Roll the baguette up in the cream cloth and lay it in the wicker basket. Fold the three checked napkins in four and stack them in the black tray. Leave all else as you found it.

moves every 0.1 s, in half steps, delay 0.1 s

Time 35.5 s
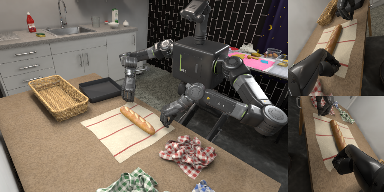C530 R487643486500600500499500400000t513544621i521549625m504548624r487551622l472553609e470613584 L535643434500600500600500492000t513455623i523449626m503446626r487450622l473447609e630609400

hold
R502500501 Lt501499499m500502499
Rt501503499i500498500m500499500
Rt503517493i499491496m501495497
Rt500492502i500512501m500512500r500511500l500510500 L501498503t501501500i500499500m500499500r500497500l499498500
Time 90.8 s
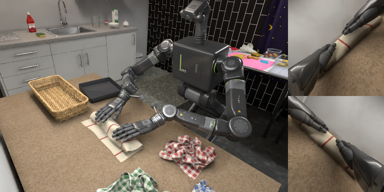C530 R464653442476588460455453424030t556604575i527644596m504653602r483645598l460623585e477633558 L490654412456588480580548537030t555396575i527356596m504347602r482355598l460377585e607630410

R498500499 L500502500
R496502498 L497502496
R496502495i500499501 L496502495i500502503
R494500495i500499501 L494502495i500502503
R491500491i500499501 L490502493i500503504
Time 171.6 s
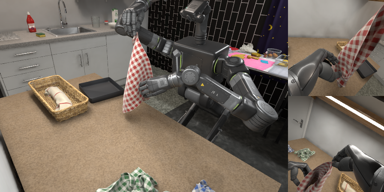C530 R492540455494591460446463424000t515543625i521554626m505546625r488547621l472549610e470548549 L506597443459557571586499551039t515480625i521427626m504426627r486428623l471423610e615602397

Lm500496499r501494499
Ll500499500
hold
hold
hold
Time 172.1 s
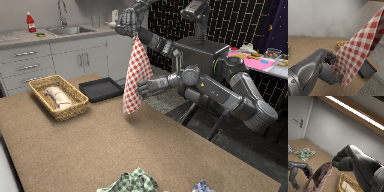C530 R492540455494591460446463424000t515543625i521554626m505546625r488547621l472549610e470548549 L506597443459557571586499551050t514486624i521420625m504421625r488421621l472418609e615602397

hold
hold
hold
hold
hold
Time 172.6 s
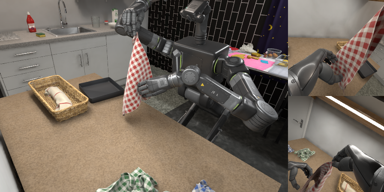C530 R492540455494591460446463424000t515543625i521554626m505546625r488547621l472549610e470548549 L506597443459557571586499551050t514486624i521420625m504421625r488421621l472418609e615602397

L504500497
L509500491501500503500
L518502482503498504500
L526504475504498505500
L529508470504498505500
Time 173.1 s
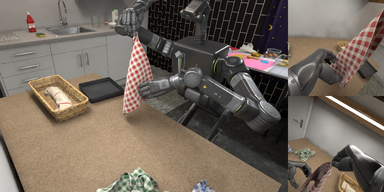C530 R491541455494591460446463424000t515543625i521554626m505546625r488547621l472549610e470548549 L508597441457556571586500552050t514486624i521420625m504421625r488421621l472418609e618603397

L531512466507500504500
L530516468507500504500
L528516467506498505500
L526520471506498505500
L525522473509498505500
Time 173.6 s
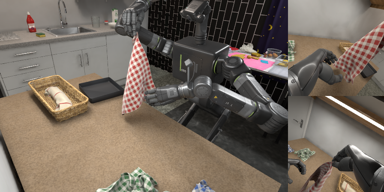C530 R492540455494591460446463424000t515543625i521554626m505546625r488547621l472549610e470548549 L515601432454550574585501552050t514486624i521420625m504421625r488421621l472418609e630605399

L524526474509498505500
L524530474509498505500
L524534476506498505500
L523538478506498505500
L519538481506498505500
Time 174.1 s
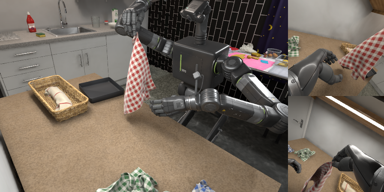C530 R492540455494591460446463424000t515543625i521554626m505546625r488547621l472549610e470548549 L520608426451543576584501554050t514486624i521420625m504421625r488421621l472418609e640607402

L515534483507498504500
L513526489505498503500e519504507
L510520494504498502500
L505512498
L502504501502500501500
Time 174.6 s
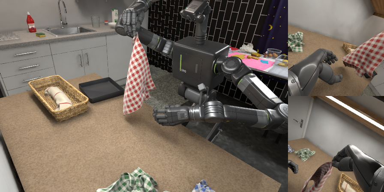C530 R492541455494591460446463424000t515543625i521554626m505546625r488547621l472549610e470548549 L524616422449538577583500555050t514486624i521420625m504421625r488421621l472418609e646609404

hold
hold
hold
hold
hold
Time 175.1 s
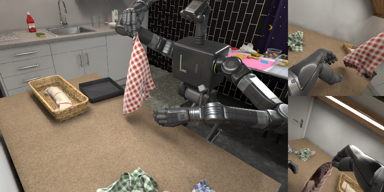C530 R492540455494591460446463424000t515543625i521554626m505546625r488547621l472549610e470548549 L524616422449537577583500555050t514486624i521420625m504421625r488421621l472418609e646610404

L498498504
L497498505
hold
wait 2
R499498502500504500500 L501496503500498500500t501497500i500503500m500502500r500502500l500502500
R499498502500508500500 L499494502502496501500t501495500i500502500m500501500
